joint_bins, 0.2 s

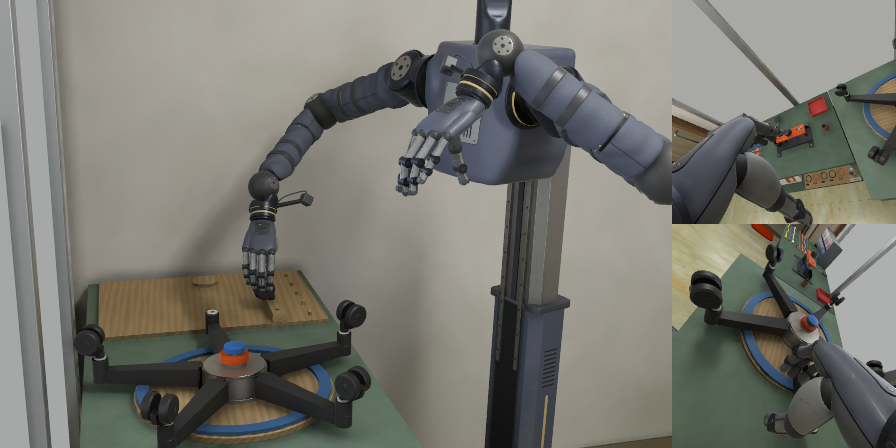R joints 30 70 -64 102 91 -34 -43, 416 -292 151, -2 -1 -100, 52 86 -2, 56, tips 15 11 124, 21 82 125, 4 83 125, -13 83 122, -27 86 109. L joints 43 71 -14 130 71 -97 42, 440 329 509, 0 0 -100, -100 0 0, 96, tips 15 12 123, 21 -106 124, 4 -106 125, -13 -107 122, -28 -104 102. Torso joints 901. Base. Camera 1241 1353 796, -50 -82 -27, -86 52 2

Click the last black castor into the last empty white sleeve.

109 146 140 113 188 121 46 150 128 128 128 128 128 128 128 128 128 128 128 128 128 128 128 128 128 128 128 128 128 128 255 128 128 128 128 128 128 128 128 128 128 128 128 128 128 128 128 128 128 128
